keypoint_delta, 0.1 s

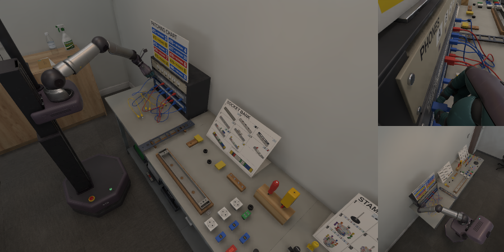R -269 899 1500, 47 83 29, 50 1 -86, 0, tips 11 41 122, 15 63 125, 6 45 63, -10 43 56, -22 42 51. Base. Camera 1842, 2 70 71, 100 -2 0

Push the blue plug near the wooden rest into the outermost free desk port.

R500499502500500501500501501t503511496i502486496m500500501r499500500l501500500 B500500500
